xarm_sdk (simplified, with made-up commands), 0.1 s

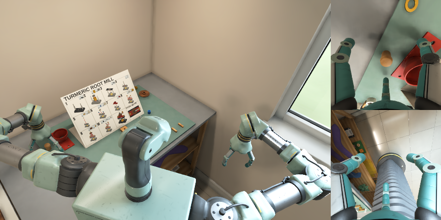R 454 -300 162, 0 0 -100, -96 -27 0, 102, tips 0 -59 147, 51 30 147, -51 30 146. L 308 635 40, 0 0 -100, 86 50 0, 142, tips 0 82 147, 71 -41 146, -71 -41 146. Base. Camera -234 -110 986, 73 17 -67, 28 -96 6
right.set_servo_cartesian([453.6, -300.1, 161.6, 179.9, -0.3, -74.0])
right.set_gripper_position(613)
right.move_thumb(0.0, -59.4, 146.9)
right.move_index(51.3, 30.0, 146.9)
right.move_middle(-50.9, 29.5, 146.3)
left.set_servo_cartesian([308.1, 634.9, 40.0, 179.9, 0.1, 120.2])
left.set_gripper_position(850)
left.move_thumb(0.0, 81.9, 146.9)
left.move_index(71.1, -41.2, 146.3)
left.move_middle(-71.2, -41.0, 146.5)
base.move(0.0, 0.0, 0.0)

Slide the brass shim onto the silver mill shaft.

right.set_servo_cartesian([453.1, -300.1, 161.7, 179.9, -0.2, -74.0])
right.move_thumb(0.0, -59.2, 147.0)
right.move_index(51.3, 29.9, 147.0)
right.move_middle(-51.0, 29.4, 146.3)
left.set_servo_cartesian([314.8, 647.9, 67.4, 179.9, 0.1, 120.1])
left.move_thumb(0.0, 82.4, 147.1)
left.move_index(71.0, -41.2, 146.4)
left.move_middle(-71.3, -41.0, 146.5)
